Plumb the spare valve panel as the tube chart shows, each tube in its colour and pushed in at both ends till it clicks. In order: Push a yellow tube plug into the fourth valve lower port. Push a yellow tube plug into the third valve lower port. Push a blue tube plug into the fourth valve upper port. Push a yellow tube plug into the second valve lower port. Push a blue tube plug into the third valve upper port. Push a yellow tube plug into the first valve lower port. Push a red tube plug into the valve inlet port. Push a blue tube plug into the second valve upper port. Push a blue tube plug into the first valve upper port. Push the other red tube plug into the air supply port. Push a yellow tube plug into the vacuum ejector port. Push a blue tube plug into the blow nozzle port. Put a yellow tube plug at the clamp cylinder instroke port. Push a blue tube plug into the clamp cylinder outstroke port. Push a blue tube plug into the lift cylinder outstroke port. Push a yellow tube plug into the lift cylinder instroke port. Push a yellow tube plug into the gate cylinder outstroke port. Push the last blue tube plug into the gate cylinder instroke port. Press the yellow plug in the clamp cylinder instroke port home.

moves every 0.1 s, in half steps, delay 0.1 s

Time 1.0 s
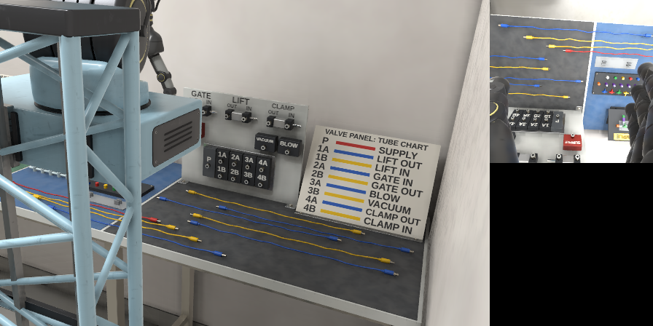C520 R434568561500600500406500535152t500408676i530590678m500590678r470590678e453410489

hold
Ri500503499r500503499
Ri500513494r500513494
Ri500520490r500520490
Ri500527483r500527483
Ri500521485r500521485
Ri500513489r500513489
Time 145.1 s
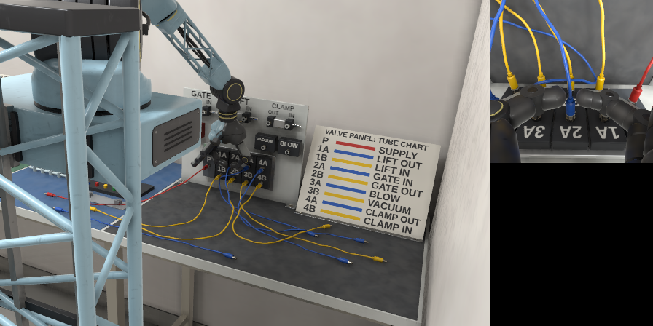C520 R494638615507599515408500540015t500480659i530616665m500518659r470619662e432492540

Ri500505496
R500500500m500499500
Ri500505496
Ri500505495
Ri500504496
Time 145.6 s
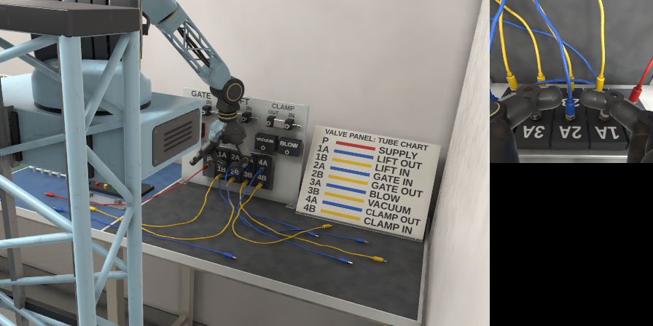C520 R494638615507599515408500540020t500477658i530620661m500521660r470624657e432493540

R498492493500498500500i500504496
R493476480i500503497
R480458462500488500500
R464442444502476500500
R437450437502464500500i500503497
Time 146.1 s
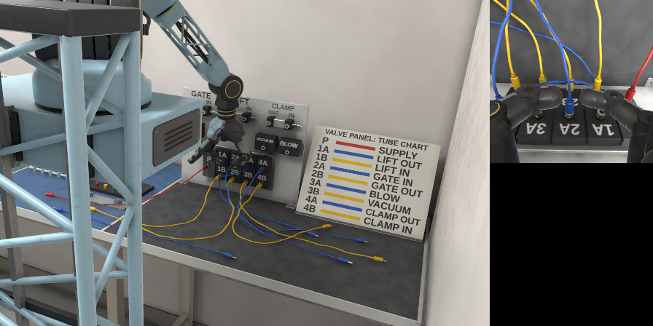C520 R492634611506599516407500537020t500477658i530619662m500521660r470624657e430486539

R405474444503458503500i500506495e493412469
R379502454501456502500e490438475
R371514462501458502500i500505496e486458480
R371518464501458502500i500503497
R371520464501458504500
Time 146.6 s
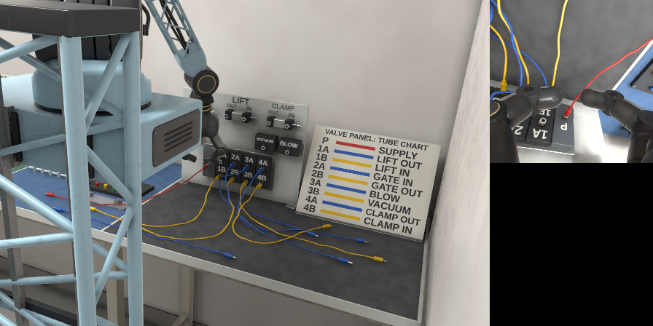C520 R468629598499598519400498502020t500477658i530623658m500521660r470624657e428466532

R371520464501458504500
R372520467501458504500
R372518467501458504500
R372518467501458504500e487496495
R371520464501458504500
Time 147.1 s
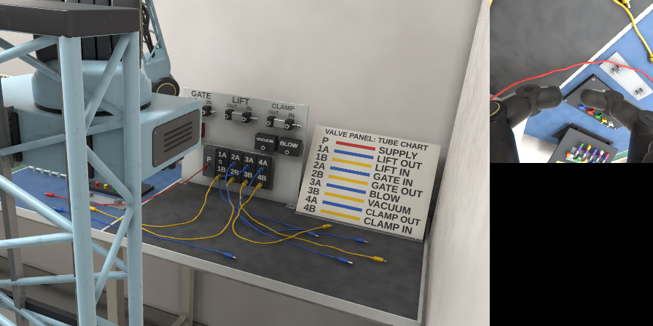C520 R435634590489598519406496465020t500477658i530625657m500521660r470624657e423462529

R373520465501460504500
R371520464501460506500
R370518466501458506500
R370518466499458504500
R372520467499458504500
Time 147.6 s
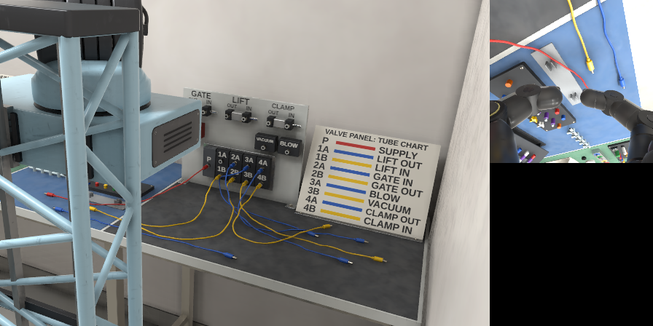C520 R401639581479597513425493434020t500477658i530625657m500521660r470625657e416464528

R379532466499458504500
R396552473501456506500e465554508
R425562480501460506500e482562516
R461560491499470504500e499558520
R486542497500482502500e506540516
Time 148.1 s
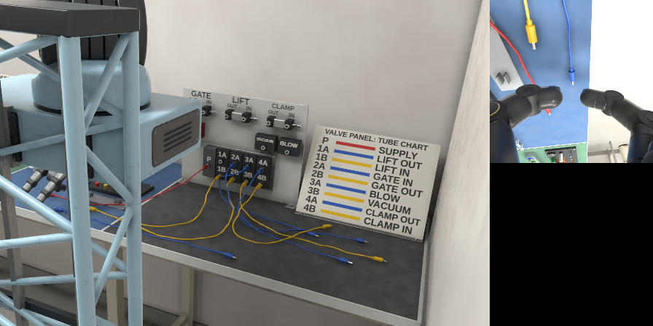C520 R374649573473596504455491411020t500477658i530625657m500521660r470625657e402475528

Re510520511
hold
R502498500
hold
R500514500
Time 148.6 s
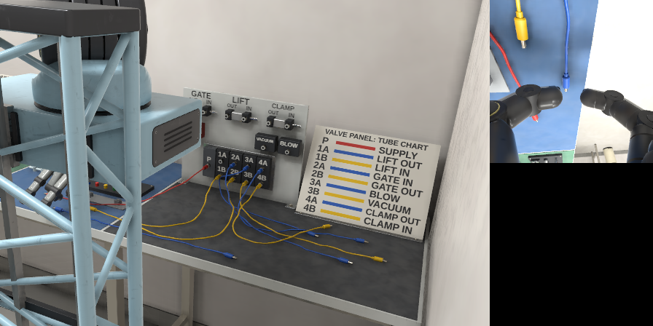C520 R372655573472596501463490408020t500477658i530625657m500521660r470625657e402481530

R498534501t500503499i500498502m500495498r500498502
R497552503t500501500i500500501m500499500r500501500
R497556503t500502499m500497499r500499500
R500548502501498502500t500507497i500497503m500491496r500497503
R500534500t500499500i500500499m500500501r500501499
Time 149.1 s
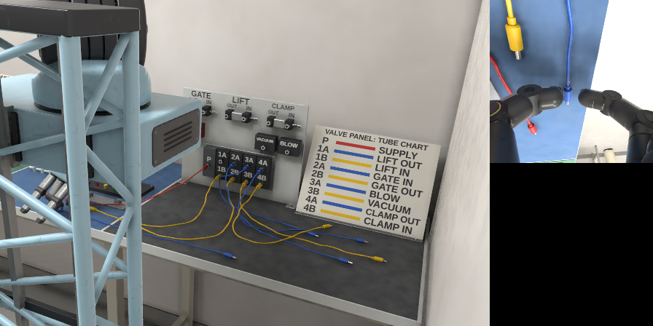C520 R371664573472596501463490408016t500479658i530624657m500518659r470624658e402489532

R502520500t500503499i500499500m500495499r500501499
Rt500498502i500503497m500504503r500503497
hold
Ri500502499
Rt500497503
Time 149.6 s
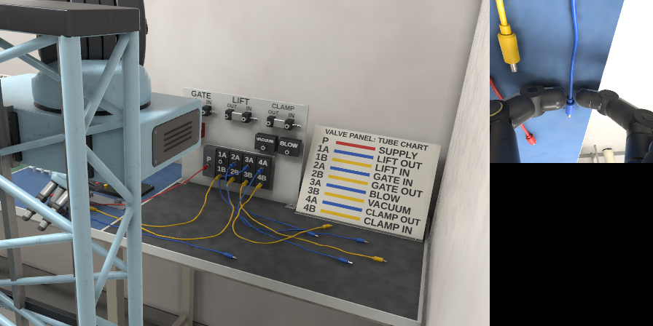C520 R371668574471596502464491407010t500482656i530625657m500516660r470624658e404493533

Rt500501502m500496500
R499504498t500503502m500495500
Rm500495500
R499504496t500503502m500495500
Rm500495500
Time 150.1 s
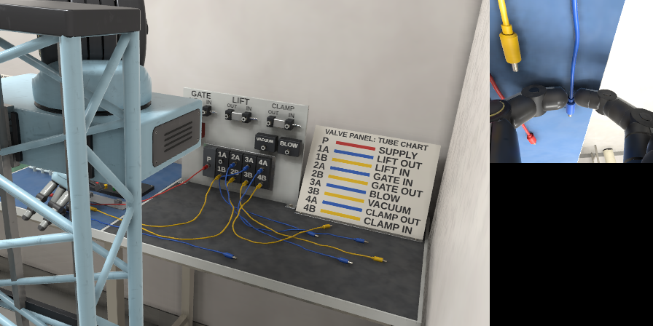C520 R371668574471596502463491407005t500484656i530625657m500513660r470624657e404493533

Rt500503501m500495500
Rt500503501m500495500
Rt500504501m500495500
R499500496t500499500m500499499
R499494496t500505497i500498502m500490494r500497503
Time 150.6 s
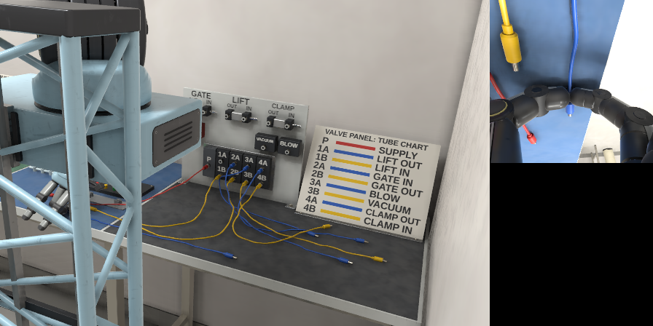C520 R371667574471596502464491407000t500486658i530625657m500508661r470624657e404493533

R499482498t500511493i500494505m500481487r500493506
R498466500t500513492i500491508m500479485r500493506
R500454500t500510495i500492507m500484490r500492506
R500446498t500507497i500492506m500488493r500492506
R502452499i500492506r500492506
